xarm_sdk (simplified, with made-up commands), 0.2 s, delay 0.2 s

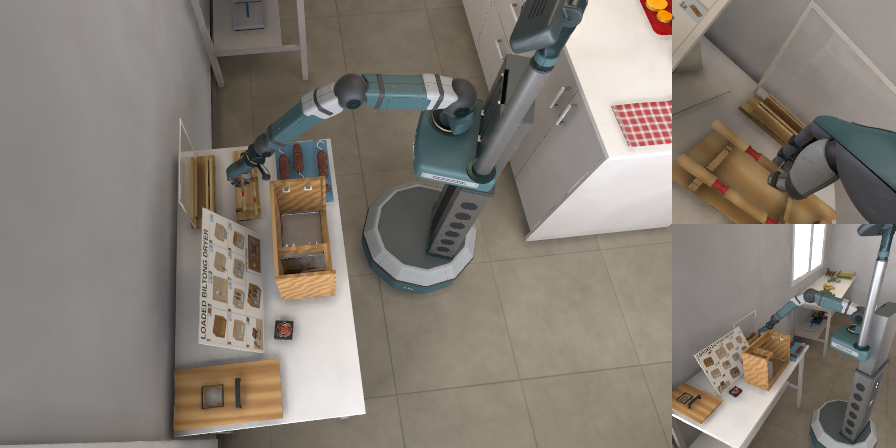R 727 268 862, -1 3 -100, 95 32 0, 7, tips 15 34 124, 21 55 125, 5 56 125. Base. Camera 221 1010 2426, 8 -39 -92, -97 -23 1
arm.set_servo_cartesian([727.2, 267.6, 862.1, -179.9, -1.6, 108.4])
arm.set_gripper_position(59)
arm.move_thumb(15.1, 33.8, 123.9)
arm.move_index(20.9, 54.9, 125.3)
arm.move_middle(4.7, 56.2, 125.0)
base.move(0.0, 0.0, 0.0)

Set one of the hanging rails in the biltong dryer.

arm.set_servo_cartesian([746.3, 275.1, 946.4, -179.9, -1.6, 108.5])
arm.set_gripper_position(0)
arm.move_thumb(17.2, 51.9, 117.4)
arm.move_index(20.1, 43.0, 120.6)
arm.move_middle(4.9, 50.2, 122.2)
